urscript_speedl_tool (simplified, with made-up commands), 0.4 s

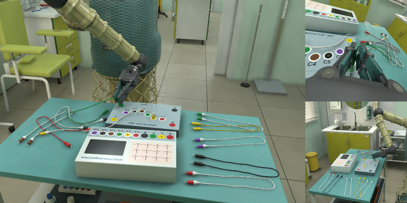R -143 570 1077, -35 44 -82, -92 0 40, 12. Camera 664, 1 48 88, 100 -2 0

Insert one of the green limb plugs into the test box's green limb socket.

speedl(in_tool([-0.004, 0.000, -0.019, 0.01, -0.11, -0.01]), a=5)
rq_move(255)
